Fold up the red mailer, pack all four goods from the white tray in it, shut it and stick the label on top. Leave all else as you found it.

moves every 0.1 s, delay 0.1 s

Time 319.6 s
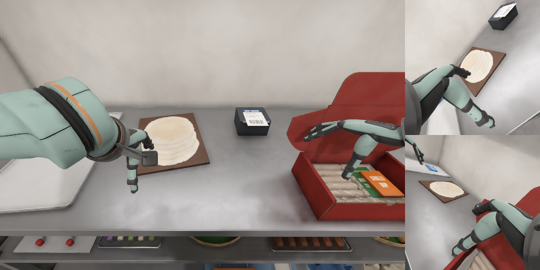C538 R566562311464593505462480590081t513490603i518589604m503590606e627521224 L469567309500600502499502400081t513518599i517404601m503402601e394532279 E500524

B509557499
B509552499
B508546500
B506539500
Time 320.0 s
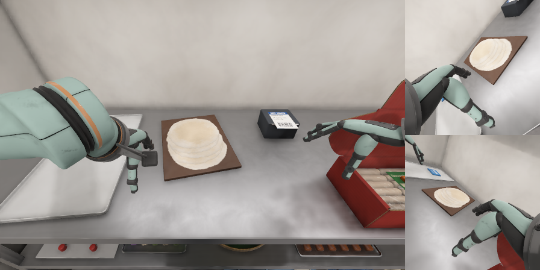C538 R566562311464593505462480590081t513490603i518589604m503590606e630521224 L469567309500600501499501400081t513518599i517404601m503402601e397532278 E500524

B505531499
B504523499
B503515500
hold
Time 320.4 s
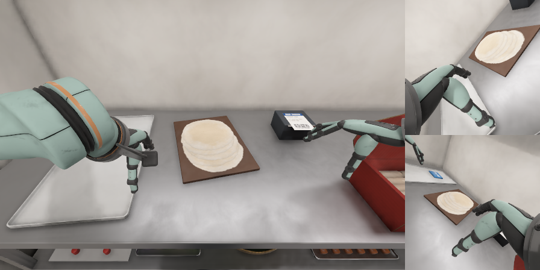C538 R566562311464593505462480590081t513490603i518589604m503590606e629521224 L469567309500600501499501400081t513518599i517404601m503402601e396532279 E500524

hold
hold
hold
hold
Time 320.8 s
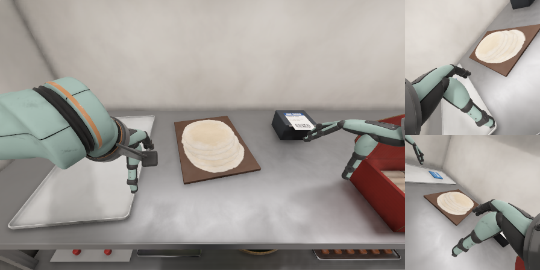C538 R566562311463593505462480590081t513490603i518589604m503590606e626521224 L468566309499600502499502400081t513518599i517404601m503402601e393532279 E500524

hold
L482504517t500501499i501497497m500499499
L467510535i501497497
L460512542i500497497
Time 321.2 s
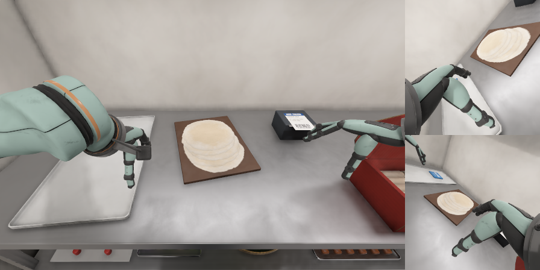C538 R566562312463593505462480590081t513490603i518589604m503590606e627521224 L464568315500600501499501400081t513519599i518404601m503402600e392534278 E500524

L459512542i500497498
L460512542i500497498
L461512541
L461512542i500497497
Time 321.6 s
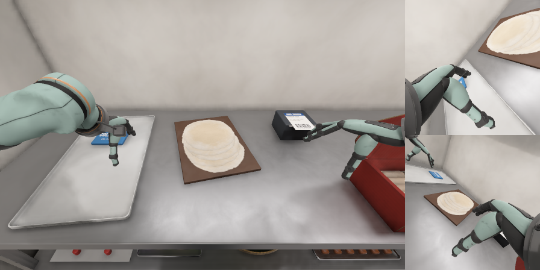C538 R566562311463593505462480590081t513490603i518589604m503590606e627521224 L447574333500600500499500400081t513519598i517404601m503401600e384544272 E500524

L460511542i500497497
L460512542i500497497
L460512542i500497497
L460511542i500497497
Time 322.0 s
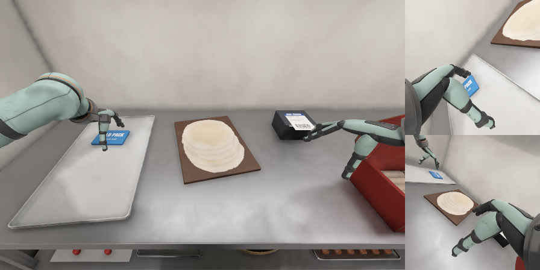C538 R566562311464593505462480590081t513490603i518589604m503590606e627521224 L428580355500600500499500400081t513519598i517404601m503401600e384552272 E500524

L461511542502500500500i501497497
L462512542i501497497
L464511538i501497497
L478506522i500497497
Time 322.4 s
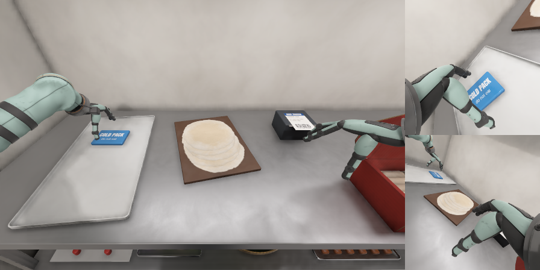C538 R566562311464593505462480590081t513490603i518589604m503590606e627521224 L413585371501600500498500400081t513519598i518404601m503401600e389556277 E500524

L493501507i500497497
Li500497497
L500498498501500501500i500497497
L500501499i500497497
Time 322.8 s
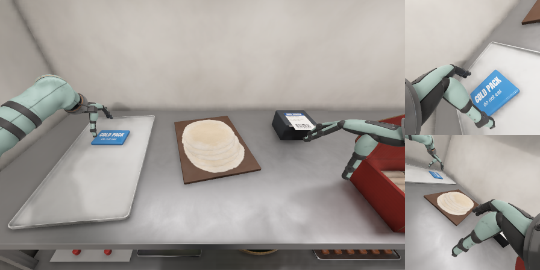C538 R566562311464593505462480590081t513490603i518589604m503590606e627521224 L409587375500600502499502400081t513519598i518404601m503401600e392557280 E500524

L501516504i500497497
L502531507i500497497
L502532505i500497497
L501525501i500497497
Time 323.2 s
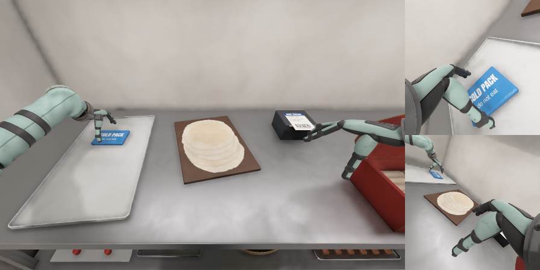C538 R566562311464593505462480590081t513490603i518589604m503590606e627521224 L410598377500600501498501400081t513519598i517404601m503401600e395562281 E500524

L500512498501500501500i500497497
Li500497497
Li501497497
Li501497497
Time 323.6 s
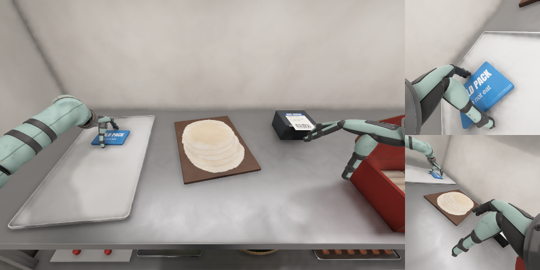C538 R566562311464593505462480590081t513490603i518589604m503590606e627521224 L410601377499600502498502400081t513519598i517404601m503401600e395563281 E500524

Lt500498502i501504502m500502502
Lt500492505i500511504m500508505
Lt500489505m500512505
Lt500488504m500513503
Lt500488503m500512502
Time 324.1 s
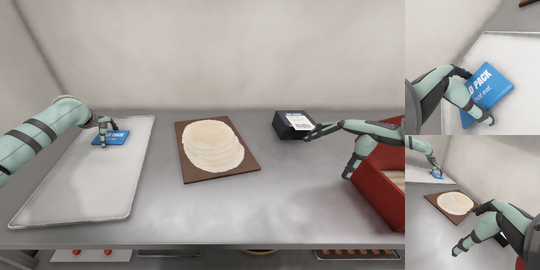C538 R566562311464593505462480590081t513490603i518589604m503590606e627521224 L410601377499600502498502400081t513514602i518413605m503407604e395563281 E500524

Lt500487503i500511502m500501500
Lt501472503i499523503m500504501
Lt501459500i499533501m500510500
Li499532501
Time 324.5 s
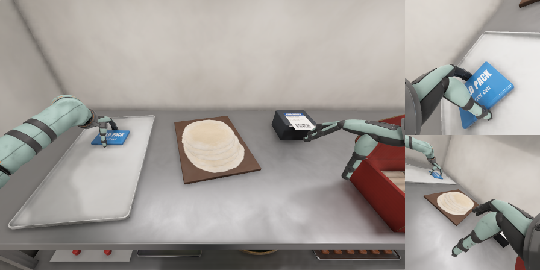C538 R566562311464593505462480590081t513490603i518589604m503590606e627521224 L410601377499600502498502400081t512508604i518415605m503414605e395563281 E500524

Lt502455499i499536498m500516500
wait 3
L499500499
L499497499
L500484499
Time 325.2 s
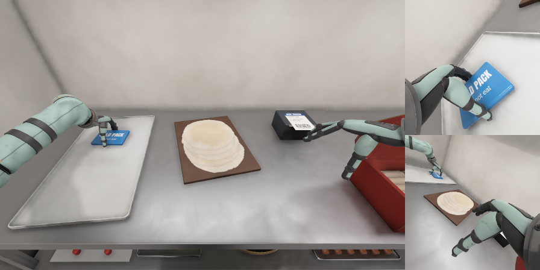C538 R566562311463593505462480590081t513490603i518589604m503590606e627521224 L410601378499600502498502400080t512509604i518417605m503416605e395563281 E500524

L501470497i499532498m500513500
L507465491
L515466483t503454500
L526475474
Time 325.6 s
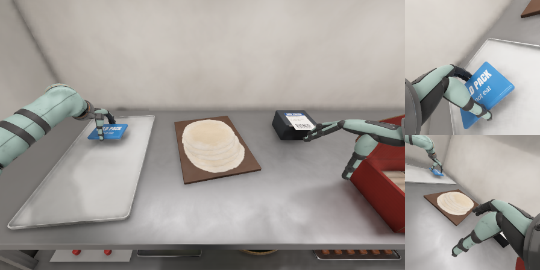C538 R566562311464593505462480590081t513490603i518589604m503590606e627521224 L411591376499600502498502400080t512509604i517417605m503416605e394559280 E500524

L534484466t503455500
L537488463
L538489462499500499500t502456500i500531499m500512500
L539489462
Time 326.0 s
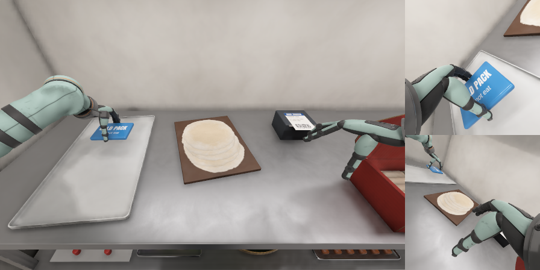C538 R566562311463593505462480590081t513490603i518589604m503590606e627521224 L427583361498600503499503400080t513509604i517417605m503416605e386555275 E500524

L538488462
L538488462
L538488462
L539488462t502457501
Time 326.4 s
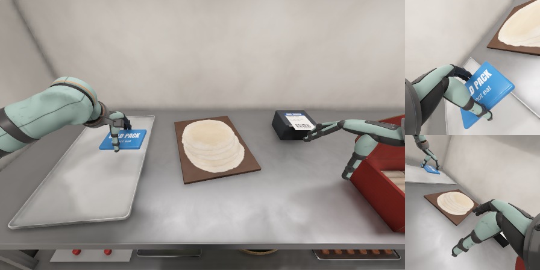C538 R566562311464593505462480590081t513490603i518589604m503590606e627521224 L443579345499600503499503400080t513509604i518417605m503416605e386550275 E500524

L539488462
L538489462
L538489462
L538488462t502454500i499533498m500513500
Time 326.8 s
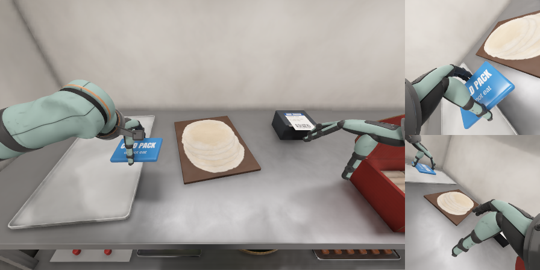C538 R566562311464593505462480590081t513490603i518589604m503590606e627521224 L460574328499600503499503400080t513509604i518417605m503416605e392544279 E500524

L536489465
L522492478
hold
L500498498
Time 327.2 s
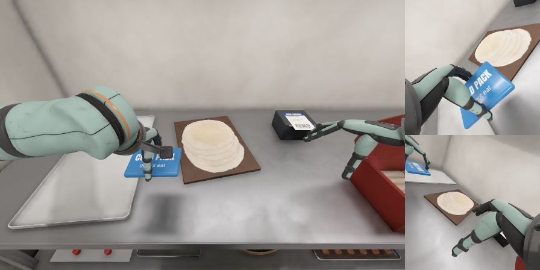C538 R566562311463593505462480590081t513490603i518589604m503590606e627521224 L471571317499600503499503400080t513509604i518417605m504416605e397538283 E500524

hold
hold
hold
hold
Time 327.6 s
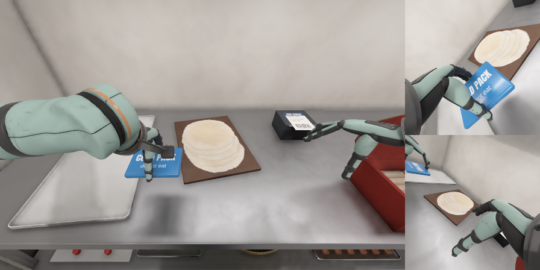C538 R566562311463593505462480590081t513490603i518589604m503590606e627521224 L472571317499600502499502400080t513509604i518417605m504416605e398537283 E500524

L499499498
hold
hold
hold
B500499500
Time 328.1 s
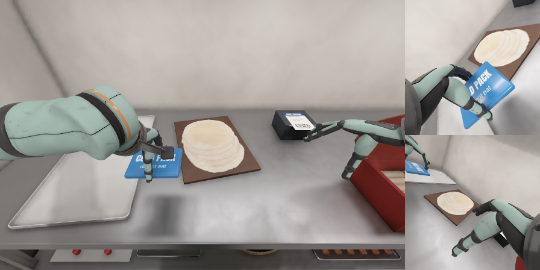C538 R566562311463593505462480590081t513490603i518589604m503590606e627521224 L472571317499600502499502400080t513509604i518417605m504416605e398537283 E500524

B499494500
B498486500
B496479500
B495472500
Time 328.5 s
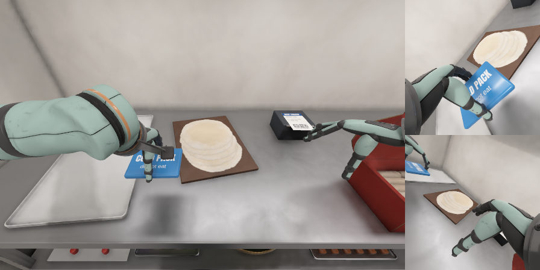C538 R566562311464593505462480590081t513490603i518589604m503590606e628521224 L472571317500600502499502400080t513509604i518417605m504416605e399537283 E500524

B494465500
B493458500
L501498499500499500500t503455500i499534498 B492453501
B492448501
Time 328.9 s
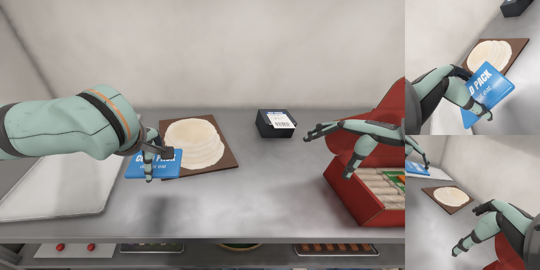C538 R566562311464593505462480590081t513490603i518589604m503590606e627521224 L472571317499600502499502400080t513509604i518417605m504416605e398537283 E500524

B491443500
B490439500
B489436500
B489434500
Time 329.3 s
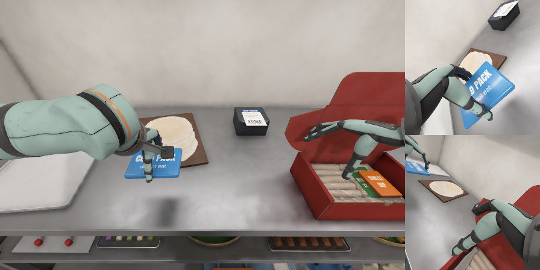C538 R566562311464593505462480590081t513490603i518589604m503590606e624521225 L472571317499600502499502400080t513509604i518417605m504416605e395537284 E500524

B488431500
L500498499 B488430500
B489431501
B489431501
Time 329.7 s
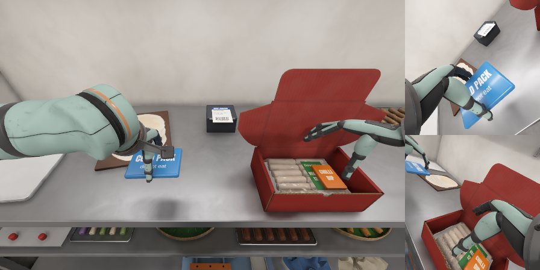C538 R566562311463593505462480590081t513490603i518589604m503590606e627521224 L472571317499600502499502400080t513509604i518417605m504416605e398537283 E500524

B488432500
B488434500
B489437500
B490440500
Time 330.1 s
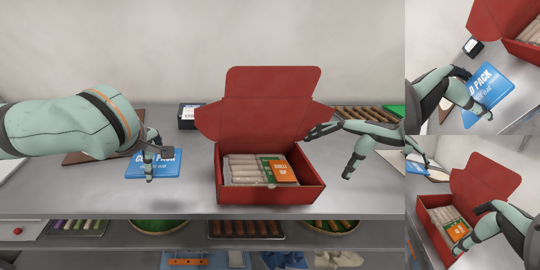C538 R566562311463593505462480590081t513490603i518589604m503590606e623521225 L472571317499600502499502400080t513509604i518417605m504416605e394537284 E500524

B491444500
B492449500
B493455500
B494461501
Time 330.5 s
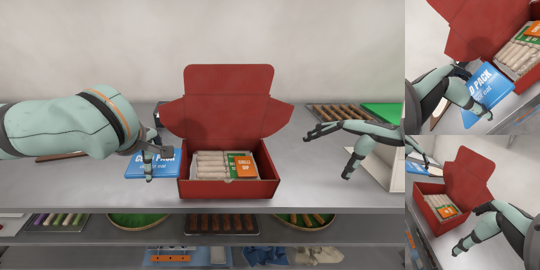C538 R565562311463593505462480590081t513490603i518589604m503590606e624521225 L471571317499600502499502400080t513509604i518417605m504416605e394537284 E500524

B494468501
B495474500
B497481500
Lt502456501i499535498 B498488500
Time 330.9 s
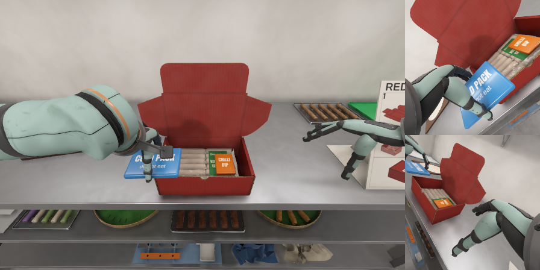C538 R565562311463593506462480590081t513490603i518589604m503590606e626521225 L471571317499600502499502400080t513509604i518417605m504416605e397537283 E500524

hold
hold
hold
R482496502496506505500 L515499514
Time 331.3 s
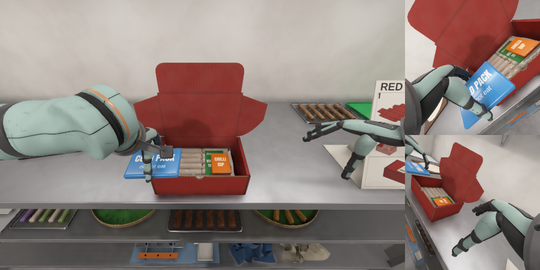C538 R565562311464593505462480590081t513490603i518589604m503590606e627521224 L471571317499600502500502400080t513510604i518417605m504416605e397537283 E500524

R470492506492513510500 L532500529
R468491511492517512500 L538502536500501500500
R467491511493515511500 L536505534
R475492504496509507500 L524516524
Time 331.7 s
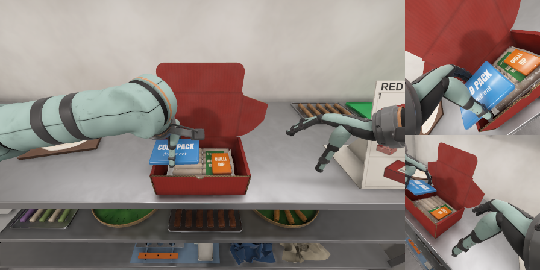C538 R551559315450587504485487598081t513490603i518589604m503590606e629541241 L486573331499600501499501400080t513510603i518418605m504417605e413541292 E500524

L513527513
L506532504
R500499498500500500500 L502533500e502530501
L500527500
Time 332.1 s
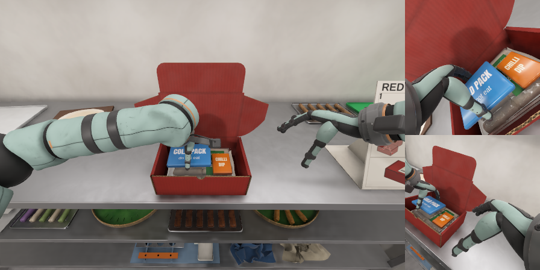C538 R549558316449586505488487598081t513490603i518589604m503590606e630541244 L491585335499600502499502400080t513510603i518418605m504417605e418548294 E500524

R499499500 L499518500
L499508499
hold
hold
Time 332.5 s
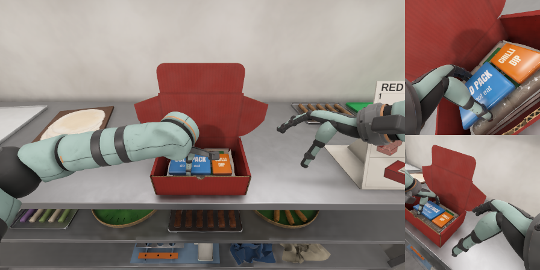C538 R549558316449586504488488599081t513490603i518589604m503590606e629542244 L491592335499600502499502400081t513510603i518418605m504417605e417555294 E500524

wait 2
Lt501456501m501512500
L498501499t500478504i499518501m500506500
Lt501500500i500500501m499500500
Lt500501500i500499500m500499500
Lt500501499i500499500m500498500
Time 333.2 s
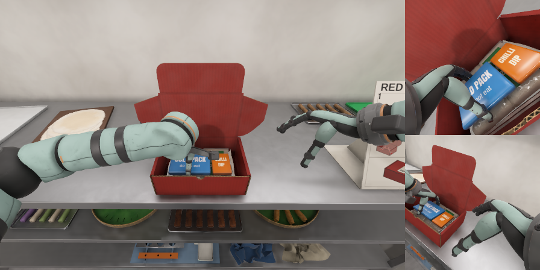C538 R549558316449586504488488599081t513490603i518589604m503590606e629542244 L490592335499600502499502400081t513512603i518415605m503416605e417555294 E500524

Lt500501499i500499500m500498500
L499500499t500502499i500498500m500497501
Lt500508496i500489496m500488497
Lt500510493i500487494m500485495
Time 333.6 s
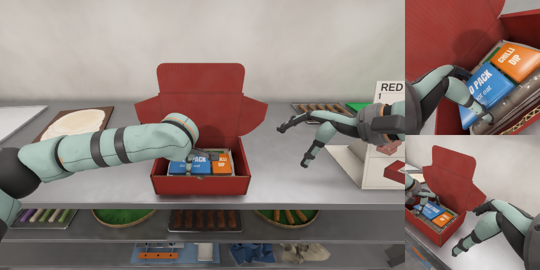C538 R549558316449586504488488599081t513490603i518589604m503590606e629542244 L490592335499600502499502400081t513516601i518412604m504412605e417556294 E500524

Lt498507496i500491496m500485494
Lt500501499i499497498m500495497
Lt500496502m500501500
Lt501496502m500504501
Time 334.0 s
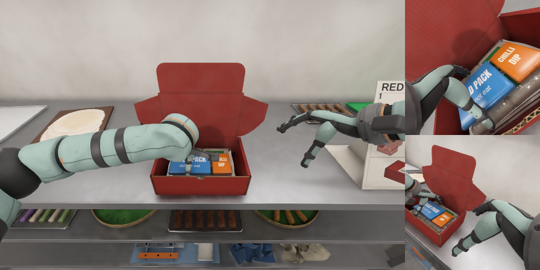C538 R549558316449586504488488599081t513490603i518589604m503590606e629542244 L490592335499600502499502400081t513521598i518403600m504400600e417556294 E500524

Lt500497501m500503501
Lt501498501
Lt500499500
hold
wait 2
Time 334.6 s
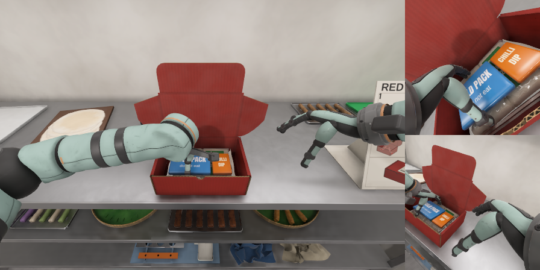C538 R549558316449586504488488599081t513490603i518589604m503590606e629542244 L490592335499600502499502400081t513517599i517403600m504403601e417556294 E500524

L499492499
L499480499
L497468497
L493460495
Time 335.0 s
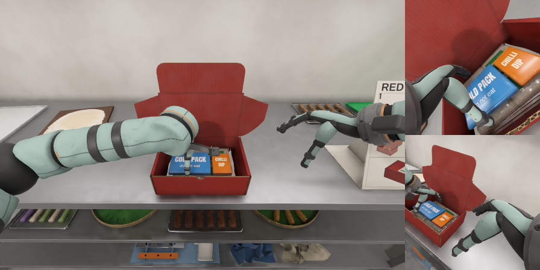C538 R549558316449586504488488599081t513490603i518589604m503590606e629542244 L490585335500600502499502400081t513518599i517403600m504403601e417550294 E500524

L487458492500500496500
L480461489500500489500
L474467488499500481500
L471473487498501474500
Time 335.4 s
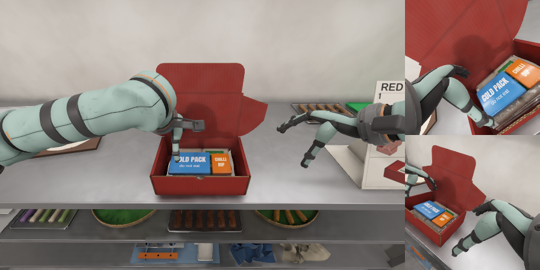C538 R549558316449586504488488599081t513490603i518589604m503590606e629542244 L483568331516599502499502400081t513518599i517403600m504403601e405544289 E500524

L469477487498501470500
L469479487499500469500e452525461
L476483489499500476500e467521469
L489491494499500488500e485510485
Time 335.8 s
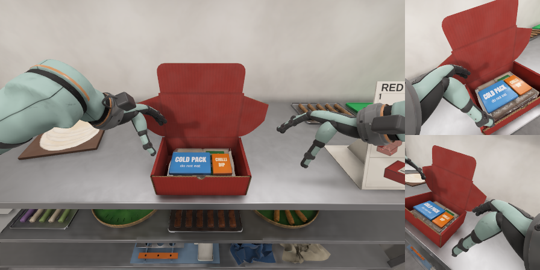C538 R549558316449586504488488598081t513490603i518589604m503590606e630542244 L472559326554584500499501400081t513518599i517403600m504403601e386552274 E500524

L498498498
hold
hold
hold
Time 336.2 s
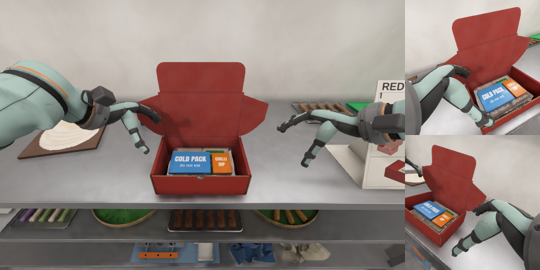C538 R549558316449586504488488599081t513490603i518589604m503590606e629542244 L472558325557582499499500400081t513518599i517403600m504403601e384552272 E500524

hold
hold
L500500499
hold
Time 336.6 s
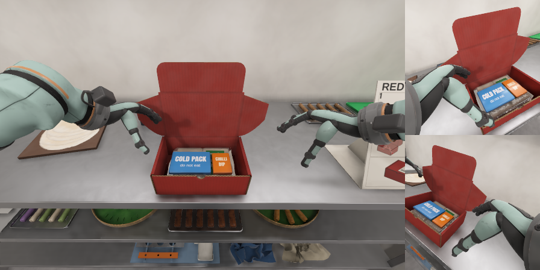C538 R549558316449586504488488599081t513490603i518589604m503590606e630542244 L472559326557582499499500400081t513518599i517403600m504403601e384552273 E500524

hold
hold
R499480517500504498500 L489496494501498488500t500496502i500505503m500504503
R499461536500508497500 L479495490502495476500
R496455543501509496500 L474495489502494472500i500506504m500505503
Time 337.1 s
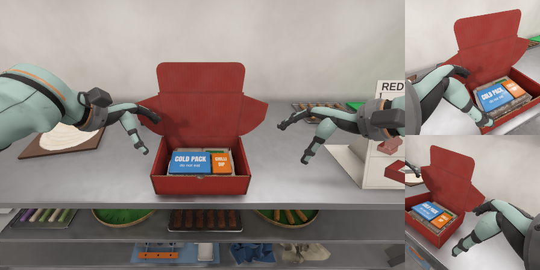C538 R549552322450586506491488599081t513490603i518589604m503590606e625542254 L469558324566575502501501400081t513516600i517405601m504405602e377556265 E500524

R496455544501510495500 L476495488502494472500t500498501i500505502m500505502e479528457
R495459545501509496500 L484496490502495472500t500499501
R492464546501508498500 L494498493503496472500t500499501
R485476549500505500500 L512502499508498474500t500497502
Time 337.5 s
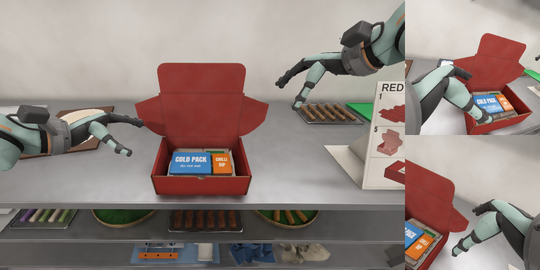C538 R548537339456589511502489599081t513490603i518589604m503590606e616538269 L462556321588546509509501400081t513513601i517413605m504409605e372566251 E500524

R479488551499502503500 L529505505512500477500t500495501i500501500m500502500
R474495551499500505500 L539505508513502480500t500499501i501496499m500500501
R468497546499499505500 L542503509512502482500t500499501
R456499531496499508500 L537499509508501489500m500499500
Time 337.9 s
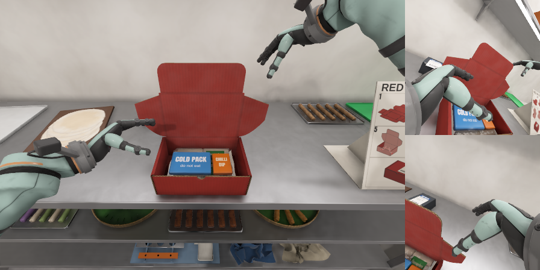C538 R537530364452587508505493600081t513490603i518589604m503590606e591534287 L475557323599508513512514402081t513511603i517415606m504411605e390599254 E500524

R446502515494498510500 L528495507503500496500
R441505504492498510500 L515496504
R439507498490499510500 L506498500
R440508495489500510500
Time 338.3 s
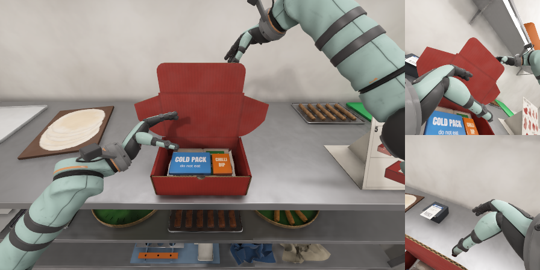C538 R517531370442581498502504600081t513490603i518589604m503590606e575533293 L484556326599501513512517402081t513511603i518411604m504410605e399604259 E500524

R445510492486501509500 L500498499
R456513484482502509500 L500498499
R469516477478503508500
R482519471474504508500
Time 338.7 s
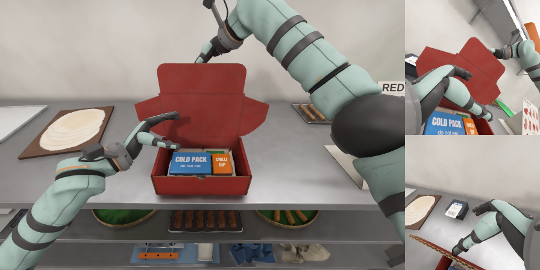C538 R491537365429568479501531595081t513490603i518589604m503590606e558534295 L485556326599501513512517402081t513510603i518411604m504410605e400604259 E500524

R492521466473504508500t499500500
R498521466475503506500
R500519468478502503500t499499500
R501519467480501502500
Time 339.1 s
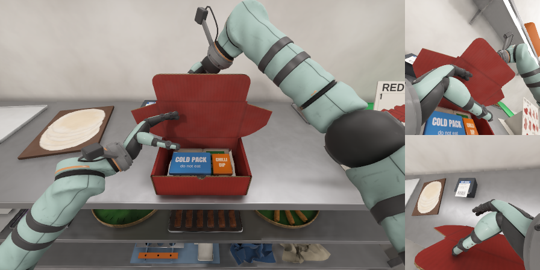C538 R486545353422550463502561579081t514490603i518589604m503590605e562540296 L485556326599501513512517402081t513510603i518411604m504410605e399604259 E500524

R501518469483501502500
R501513479493499500500
R500507488505496498500t495500500 L501497501
R499504492511494495500 Lm501495499
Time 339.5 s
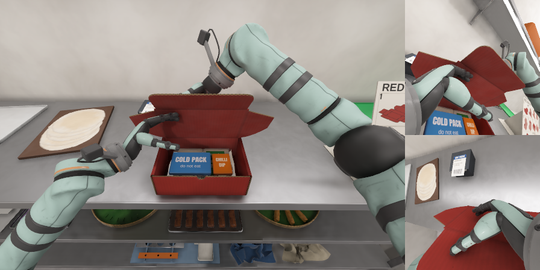C538 R486552341421540454501577564081t519488603i518589604m503590605e569547296 L484556326599501513513517402081t513510603i517414605m503415606e399604259 E500524

R498504493512492492500t491501500 L502497502i501495498m501493499
R498505492514490490500t489501500 L501497502i501493498
R498506491516489488500t488502500 L501497503i501492497m502491498
R497506490519489485500t487502500 L502498503i501491497m502490498
